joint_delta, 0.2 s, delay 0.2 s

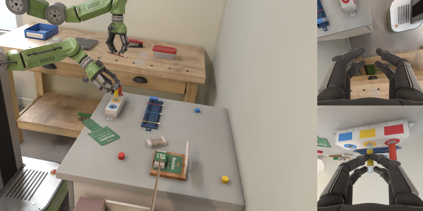R joints -38 -22 43 78 115 75 124, 551 -24 98, 81 -15 -57, 18 98 0, 0, tips 18 -7 146, 18 6 146, -18 15 146, -18 -14 146. L joints 12 -20 85 49 131 146 100, 496 245 176, 8 -14 -99, -97 22 -11, 25, tips 18 21 147, 18 -20 147, -18 -20 147, -18 20 147. Torso joints 840. Base. Camera 831 -1124 679, -5 87 -50, 99 13 11

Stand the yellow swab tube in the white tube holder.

R501505486491501483518500t500502499i500496499m500495498r500505499 L500500500500500500500501t500500500i500500500m500500500r500500500 B500500500
